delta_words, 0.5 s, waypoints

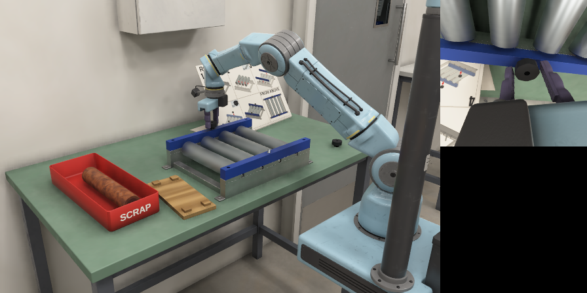R -21 475 1391, 1 100 1, -50 1 -87, 40. Base. Camera 589, 0 38 93, 100 1 0

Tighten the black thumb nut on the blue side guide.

R left 18 down 1 away 2 ccw 56 tipright 1 open 3 B500500500
